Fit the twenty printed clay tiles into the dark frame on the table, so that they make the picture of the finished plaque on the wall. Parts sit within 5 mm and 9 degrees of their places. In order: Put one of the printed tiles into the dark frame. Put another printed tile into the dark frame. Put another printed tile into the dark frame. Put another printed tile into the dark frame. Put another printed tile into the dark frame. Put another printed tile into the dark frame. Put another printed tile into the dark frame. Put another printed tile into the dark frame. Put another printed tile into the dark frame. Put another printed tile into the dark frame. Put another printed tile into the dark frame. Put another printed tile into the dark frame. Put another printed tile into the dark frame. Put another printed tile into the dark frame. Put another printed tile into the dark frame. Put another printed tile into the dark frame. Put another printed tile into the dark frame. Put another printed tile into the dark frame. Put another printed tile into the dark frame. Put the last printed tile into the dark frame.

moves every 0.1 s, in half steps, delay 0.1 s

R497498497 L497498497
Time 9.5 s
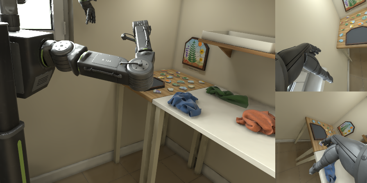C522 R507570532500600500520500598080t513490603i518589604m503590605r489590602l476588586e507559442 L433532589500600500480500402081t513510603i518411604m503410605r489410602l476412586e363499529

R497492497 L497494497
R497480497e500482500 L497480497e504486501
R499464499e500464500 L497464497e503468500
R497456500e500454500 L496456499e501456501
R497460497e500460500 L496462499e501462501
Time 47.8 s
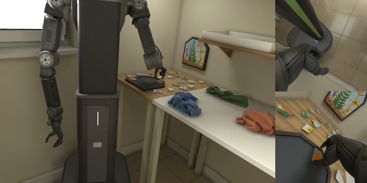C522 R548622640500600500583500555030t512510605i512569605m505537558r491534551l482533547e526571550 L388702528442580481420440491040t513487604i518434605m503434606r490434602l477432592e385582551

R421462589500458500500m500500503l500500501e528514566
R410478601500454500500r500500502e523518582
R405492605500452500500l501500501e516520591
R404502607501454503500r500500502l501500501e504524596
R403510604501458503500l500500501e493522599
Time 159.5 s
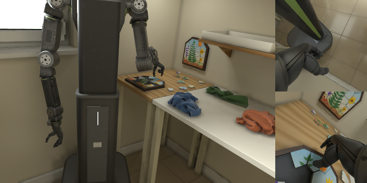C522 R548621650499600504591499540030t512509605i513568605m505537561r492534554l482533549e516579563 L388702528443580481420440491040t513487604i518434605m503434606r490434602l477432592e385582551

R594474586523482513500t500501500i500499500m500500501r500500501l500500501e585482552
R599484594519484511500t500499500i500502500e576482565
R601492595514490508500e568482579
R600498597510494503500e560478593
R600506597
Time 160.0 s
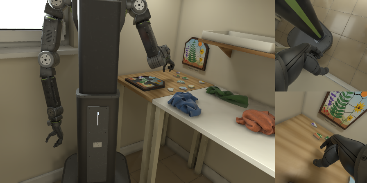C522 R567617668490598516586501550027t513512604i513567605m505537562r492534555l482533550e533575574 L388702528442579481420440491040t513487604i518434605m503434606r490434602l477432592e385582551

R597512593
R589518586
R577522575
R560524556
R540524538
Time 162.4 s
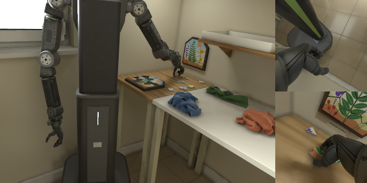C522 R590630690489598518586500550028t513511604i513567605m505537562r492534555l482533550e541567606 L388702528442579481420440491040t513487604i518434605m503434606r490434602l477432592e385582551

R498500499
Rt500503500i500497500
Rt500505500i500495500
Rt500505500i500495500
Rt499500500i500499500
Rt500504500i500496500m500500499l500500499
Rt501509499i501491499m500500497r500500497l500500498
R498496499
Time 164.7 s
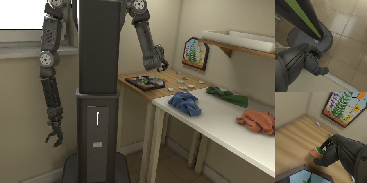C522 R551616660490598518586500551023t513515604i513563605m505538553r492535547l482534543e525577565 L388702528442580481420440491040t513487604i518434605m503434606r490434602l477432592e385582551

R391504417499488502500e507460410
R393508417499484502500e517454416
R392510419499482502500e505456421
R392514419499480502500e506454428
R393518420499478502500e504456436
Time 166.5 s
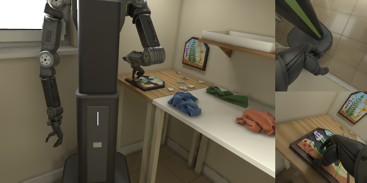C522 R506623626485598515570500572023t512515605i513563605m505538553r492535547l482535543e526561535 L388702528442580481420440491040t513487604i518434605m503434606r490434602l477432592e385582551

hold
hold
hold
hold
R499504502t502510499r499501500
R497510501498502499500
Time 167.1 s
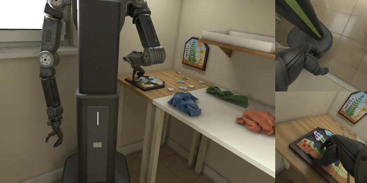C522 R507624626485598515570500572023t512515605i513563605m505538553r492535547l482535543e526561536 L388702528442580481420440491040t513487604i518434605m503434606r490434602l477432592e385582551

R497514501
R497514501
R501512503499502502500
R503508504
R503506504500502500500
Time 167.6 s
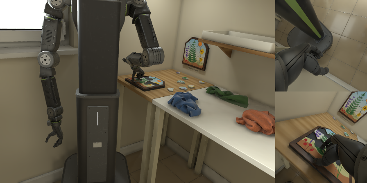C522 R506626626485598514571500571023t514515605i513563605m505538553r491536547l482535543e525562536 L388702528443580481420440491040t513487604i518434605m503434606r490434602l477432592e385582551

R503504504t500511498
hold
R500502500t500508499i501493499
Rt500502500i500497500
R498500499t501499500i500501500
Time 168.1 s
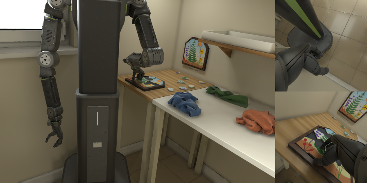C522 R507627627485598515571500570023t513515605i513563605m505538553r491536547l482535543e524563537 L388702528443580481420440491040t513487604i518434605m503434606r490434602l477432592e385582551

Rt501498500
Rt500498500i500501500
Rt500498500i500501500
R501498503
R504490505m500499504r500500501l500500502
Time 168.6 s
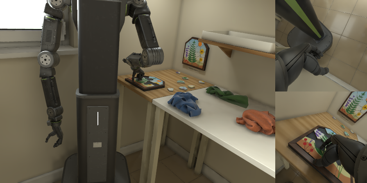C522 R507627627485598515571500570027t514512605i513565605m505538553r491536547l482535543e524563536 L388702528443580481420440491040t513487604i518434605m503434606r490434602l477432592e385582551

R511478513500502500500t499500500m500500505r500498505l500499503
R527468526502506501500m500500505r500499504l501497504
R544464545502510501500t499501500m500499507r500499507l501498506e527510529
R564466565501514503500t500502500m500500504r500500502l500500502e537518548
R579468580502516501500m500500503r500500502l500500502e543522563
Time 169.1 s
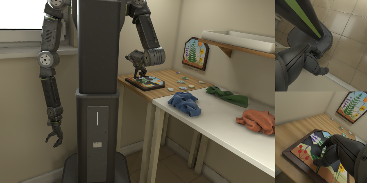C522 R512622632485598516574500568026t513512605i513565605m505537561r491534554l482533549e526563538 L388702528443580481420440491040t513487604i518434605m503434606r490434602l477432592e385582551

R589474591502516501500m500500501r500500501
R593478593502514501500
R594482594502510501500r500500501
R594486594502508501500e548508582
R593488595e549502584
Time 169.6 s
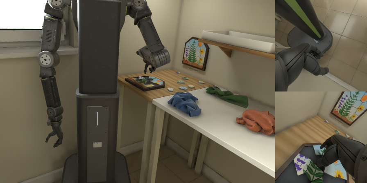C522 R530617650485597518580501560025t513513605i513566605m505537562r491534555l482533550e535568553 L388702528442580481420440491040t513487604i518434605m503434606r490434602l477432592e385582551

R595490596e548498586
R595492596501502498500e544494586
R593496593e539490586
R588498585
R577500575
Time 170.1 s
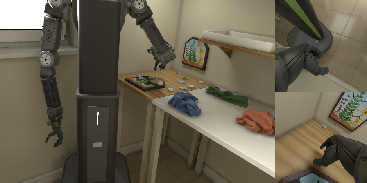C522 R550616670485597518581501559025t513513605i513566605m505537562r491534555l482533550e545567571 L388702528442579481420440491040t513487604i518434605m503434606r490434602l477432592e385582551

R561504559
R543506542
R525504525
hold
hold
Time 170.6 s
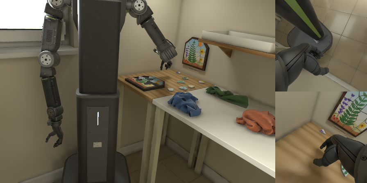C522 R561617681485597519581501558025t513513605i513566605m505537562r491534555l482533550e549565583 L388702528442579481420440491040t513487604i518434605m503434606r490434602l477432592e385582551

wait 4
R497500498
hold
R497498498
R497498498
hold
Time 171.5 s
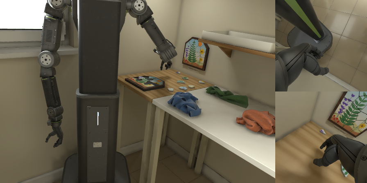C522 R561617681486597519581501558025t513513605i513566605m505537562r491534555l482533550e549566583 L388702528442579481420440491040t513487604i518434605m503434606r490434602l477432592e385582551

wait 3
L500504500e497506501
Re507506499 L500510500e497510501
R498496499e510510499 L498518499e497518501
Re511516497 L498524499e498524499
Re511520497 L498530499e498530499
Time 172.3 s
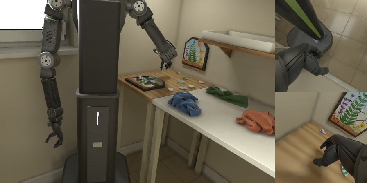C522 R561617681486597519581501558025t513513605i513566605m505537562r491534555l482533550e549566583 L388704528442579481420440491040t513487604i518434605m503434606r490434602l477432592e385583551

Re513526498 L498536499e498536499
Re513528498 L498540499e500540500
R500498500e514532499 L498546499e500546500
Re516534500 L500550500e500550500
Re515538502 L500552500e500554500
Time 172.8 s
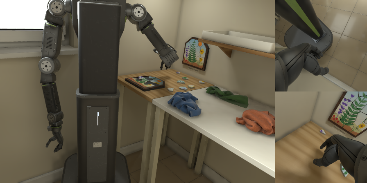C522 R561617681486597519581500558025t513513605i513566605m505537562r491534555l482533550e552572582 L388712528442579481420440491040t513487604i518434605m503434606r490434602l477432592e385590551

Re515538502 L500554500e507554499
R498498499e514538503 L500556500e517554498
Re514538503 L500558500e525554496
Re514538503 L498558499e527556497
Re515538506 L498558499e523554496
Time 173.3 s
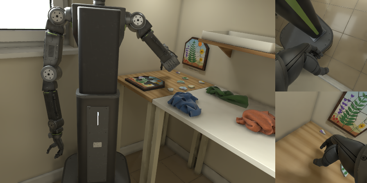C522 R561617681486597519581501558025t513513605i513566605m505537562r491534555l482533550e555579583 L388724528443580481420440491040t513487604i518434605m503434606r490434602l477432592e387602551

Re515538506 L500556500e507554499
Re514538508 L498552499e488554500
Re514538508 L498550499e476552503
Re513538510 L498546499e465550506
R498500499e511532509 L500542500e475544504
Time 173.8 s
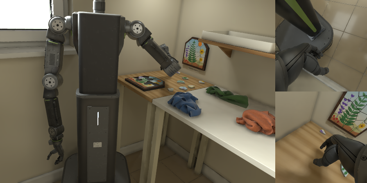C522 R561617681486597519581500558025t513513605i513566605m505537562r491534555l482533550e558587584 L388735528442579481420440491040t513487604i518434605m503434606r490434602l477432592e388613551

Re517518507 L498536499e485538503
Re520504504 L499528497e496530500
Re521496503 L498522499e498522499
L500516500e500516500
L500512500e500510500
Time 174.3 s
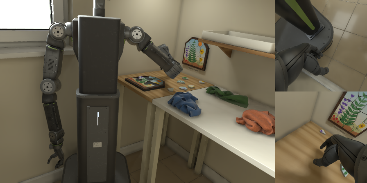C522 R561617681486597519581500558025t513513605i513566605m505537562r491534555l482533550e561591585 L388741528442579481420440491040t513487604i518434605m503434606r490434602l477432592e385621551

L500506500e502506501
hold
hold
hold
R505498507500504500500e508488507
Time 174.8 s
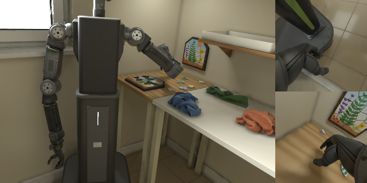C522 R561617681486597519581501558025t513513605i513566605m505537562r491534555l482533550e562591585 L388742528442579481420440491040t513487604i518434605m503434606r490434602l477432592e385622551

R514494517502512501500e514478517
R529494530503520502500e515472531
R541494541505530503500e515470543
R553498552505538503500e517460555
R560500561508544502500e519448565
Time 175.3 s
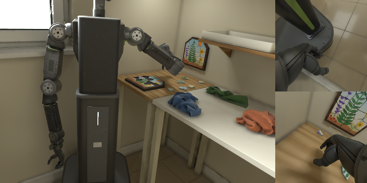C522 R566616686487597522588501548025t513513605i513566605m505537562r491534555l482533550e564587590 L388742528442579481420440491040t513487604i518434605m503434606r490434602l477432592e385622551

R564502565508546502500e515444572
R569502566509548500500e503454577
R569504566509548500500e489472581
R569506566510548499500e476488585 L498500499
R568508567510548499500e461502591
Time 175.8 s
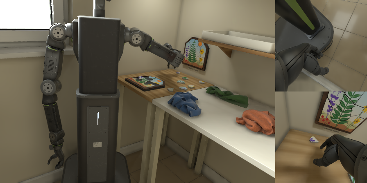C522 R580618700494595530599501517025t513513605i513566605m505537562r491534555l482533550e566578605 L389742528442579481420440491040t513487604i518434605m503434606r490434602l477432592e385622551

R568510567510548499500e445512595
R561514563510544499500
R550518558508540498500
R535522544506530497500
R524522531505522496500
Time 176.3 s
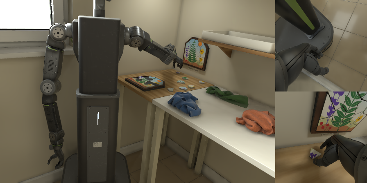C522 R594621713504593536599501485025t513513605i513566605m505537562r491534555l482533550e556579624 L388742528442579481420440491040t513487604i518434605m503434606r490434602l477432592e384622551

R512516516
R503508506501506498500
R499502502
hold
hold
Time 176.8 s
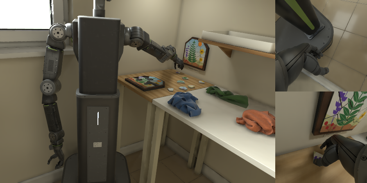C522 R597624717508593536597500477025t513513605i513566605m505537562r491534555l482533550e549578633 L388742528442579481420440491040t513487604i518434605m503434606r490434602l477432592e384622551

hold
R497510496501500498500
R497524494
R497534494
R497534496
R498526499
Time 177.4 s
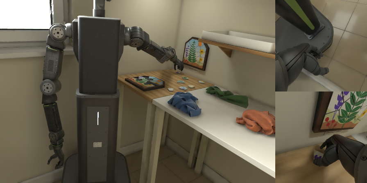C522 R597627716509593537597500477025t513513605i513566605m505537562r491534555l482533550e548580633 L388742528442579481420440491040t513487604i518434605m503434606r490434602l477432592e384622551

R498518499
hold
hold
R499500497
Rt500503500i500497500
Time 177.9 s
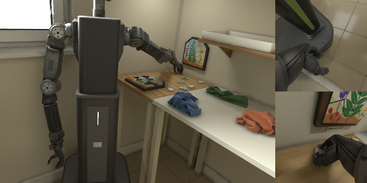C522 R597631716509593537597500477025t513513605i513566605m505537562r491534555l482533550e546581634 L388742528442579481420440491040t513487604i518434605m503434606r490434602l477432592e384622551

Rt500505500i500495500
Rt500505500i500495500
Rt500505500i500495500
Rt500504499
Rt500509498i501492498m500500497r500500498l501501498
R498496499i501491498
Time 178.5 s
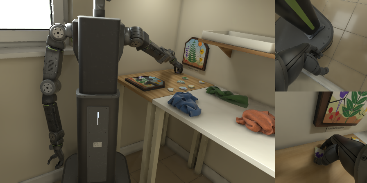C522 R597631716509593537597500477020t513517605i512562606m505537562r491534555l482533550e546581634 L388742528442579481420440491040t513487604i518434605m503434606r490434602l477432592e385622551

R497486496500498500500t500511498i501490498m500500497r500500498
R492476493500494500500m500500497r500500498l500500498
R485466485501486498500r500500498
R478460478500476500500t501510498m500500497r500500498l500500498
R468460471500466500500
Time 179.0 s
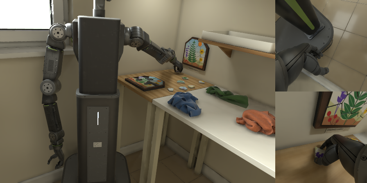C522 R596629716508593537598499480018t512518605i512561605m505537557r491534552l482533547e549581631 L388742528442579481420440491040t513487604i518434605m503434606r490434602l477432592e384622551

R459462466500458500500m500500498r500500498l501501498
R455468461500452500500m500500498e569472413
R453472460499450502500
R452478459499450502500m500501498r500501498l500500498
R451480461499450502500
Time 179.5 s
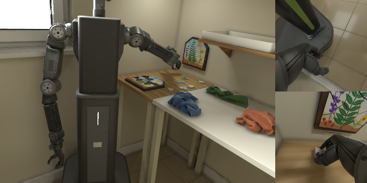C522 R588622709498593538600498509018t512518604i512562605m505537554r492534549l482534544e562578614 L388742528442579481420440491040t513487604i518434605m503434606r490434602l477432592e385622551

R449482460499450502500
R451484461499450502500
R452486462499454502500
R452490467499456502500r500501499l500501500e525424471
R450492470499456502500e514478458
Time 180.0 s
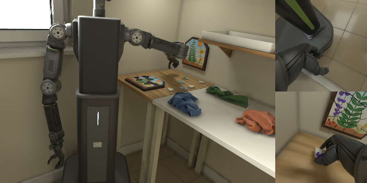C522 R579619701486593535591498542019t512518604i512562605m505538553r492535548l482534543e572563602 L388742528442579481420440491040t513487604i518434605m503434606r490434602l477432592e385622551

R449492467499454502500
R452490462499454502500
R454490459500452500500
R453490458500452500500
R452492459500452500500
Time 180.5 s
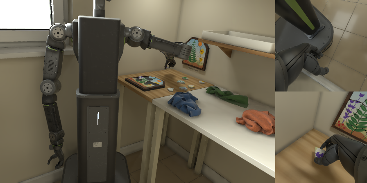C522 R568617694475593527573499569019t512518604i512562605m505538553r492536547l482535543e574565591 L388742528442579481420440491040t513487604i518434605m503434606r490434602l477432592e384622551

R449494460500452500500
R446494461500450500500
R445496458500450500500
R445496458500450500500e495516468
R444498457499452502500e494516474
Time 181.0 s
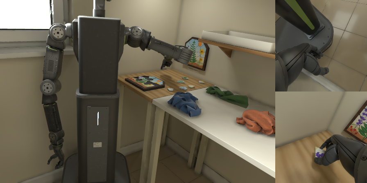C522 R557616685468593517544499590019t512518604i512562605m505538553r492536547l482535543e573568582 L388742528442579481420440491040t513487604i518434605m503434606r490434602l477432592e385622551

R441498458499452502500
R441500458499452502500e495512481
R440500455499450502500e490524481
R440502455499450502500e490524485
R437502453500450500500
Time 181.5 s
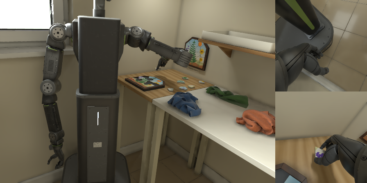C522 R546616676464593505511499599019t512518604i512562605m505538553r492536547l482535543e572572577 L388742528442579481420440491040t513487604i518434605m503434606r490434602l477432592e385622551

R435502452498450499500
R431504450498450499500
R430504450497450501500
R425506445497450501500
R419510439497452501500
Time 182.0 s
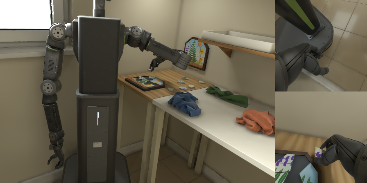C522 R533617666465593492476499597019t512518604i512562605m505538553r492536547l482535543e571574575 L388742528442579481420440491040t513487604i518434605m503434606r490434602l477432592e385622551

R409514433499452502500
R406518430499458502500e500498496
R408522431499472502500e499500490
R422526438497484501500e490520481
R439528453e484532480
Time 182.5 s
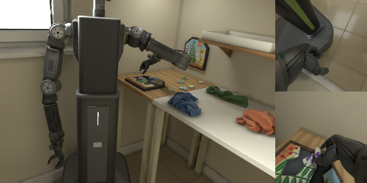C522 R515620652469593481447499585019t512518604i512562605m505538553r492536547l482535543e571574573 L388742528442579481420440491040t513487604i518434605m503434606r490434602l477432592e385622551

R459524470
R478516486t502510498
hold
hold
R498500499
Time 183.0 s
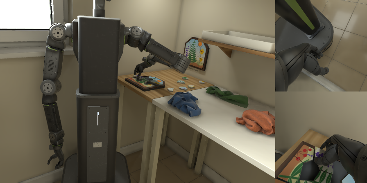C522 R507624646469593480445500583019t513518605i512562605m505538553r492536547l482535543e568578571 L388742528442580481420440491040t513487604i518434605m503434606r490434602l477432592e385622551

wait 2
R498502499503500499500
R501506498
R501510498503502499500
R501510498
R498510499
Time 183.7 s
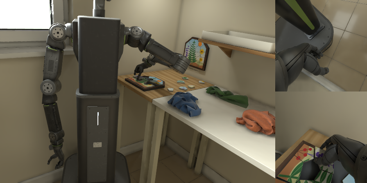C522 R507625646469593481445499583019t514518605i512562605m505538553r492536547l482535543e568579570 L388742528442579481420440491040t513487604i518434605m503434606r490434602l477432592e385622551

R499508497
hold
R501504498
R500502500t499509498
R497502501t500508499i501492499
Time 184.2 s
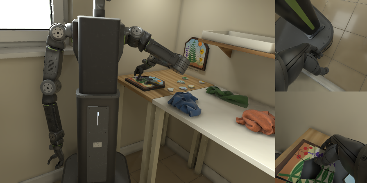C522 R507627645469593481445499584019t514518605i512562605m505538553r492536547l482535543e568579569 L388742528442579481420440491040t513487604i518434605m503434606r490434602l477432592e385622551

Rt500503500i500497500
R497500501t501500500i500501500
Rt501499500i500502500
Ri500503500
Rt500499500
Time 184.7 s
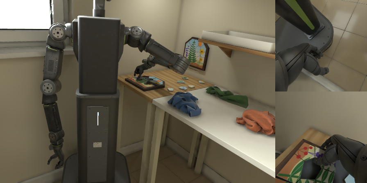C522 R507627645469593481445499584021t513516605i512562605m505538553r492536547l482535543e568579569 L388742528442579481420440491040t513487604i518434605m503434606r490434602l477432592e385622551

R500498500
R504488500500502500500
R511478501500506500500i500501500
R530468503501514498500t500499500m500499504r500499504l500499503
R550464505501524498500t499498500i500501500m500500505r500499503e485510457
